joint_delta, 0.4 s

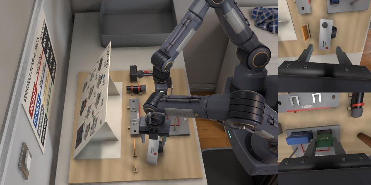R joints -10 38 6 102 -31 50 37, 458 -120 101, 0 -1 -100, -1 -100 1, 45. L joints -6 39 12 90 -31 60 -67, 504 124 137, 0 0 -100, -98 17 0, 66. Torso joints 513. Base. Camera 596 826 1263, -3 -64 -77, -100 5 0

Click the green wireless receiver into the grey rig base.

R502519492507489473504490 B500500500
